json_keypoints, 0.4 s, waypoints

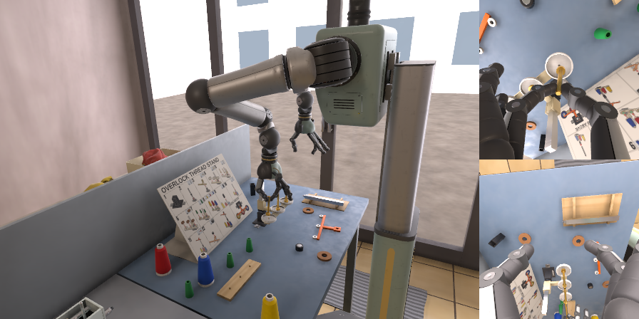R 324 -301 247, 0 0 -100, -100 0 0, 69, tips 0 -44 145, 23 103 129, 0 43 147, -23 100 132. L 320 80 170, 2 1 -100, 70 71 3, 2, tips 0 10 144, 23 -78 144, 0 -9 146, -23 -81 144. Base. Camera -169 1039 701, 51 -80 -33, -85 -52 -5
{"right": {"points": [324.1, -301.2, 367.4, 368.3, -301.4, 247.3, 279.0, -301.6, 247.6], "thumb": [0.0, -44.4, 144.8], "index": [23.0, 102.5, 129.3], "middle": [0.0, 42.5, 146.7], "ring": [-23.0, 99.9, 131.6]}, "left": {"points": [317.1, 78.1, 290.0, 327.5, 87.6, 170.4, 312.2, 72.1, 169.8], "thumb": [0.0, 10.4, 144.0], "index": [23.0, -78.4, 144.3], "middle": [0.0, -9.1, 145.9], "ring": [-23.0, -80.9, 144.2]}, "base": [0.0, 0.0, 0.000]}

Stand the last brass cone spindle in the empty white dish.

{"right": {"points": [324.1, -302.0, 367.1, 368.2, -302.2, 246.9, 279.1, -302.3, 247.3], "thumb": [0.0, -44.0, 144.8], "index": [23.0, 102.0, 129.6], "ring": [-23.0, 103.1, 128.5]}, "left": {"points": [322.1, 81.7, 285.5, 327.9, 88.4, 165.4, 313.8, 74.2, 165.6], "thumb": [0.0, -4.2, 136.6], "index": [23.0, -78.5, 144.3], "middle": [0.0, 14.5, 133.8], "ring": [-23.0, -80.5, 144.4]}, "base": [-0.7, -0.1, 0.000]}
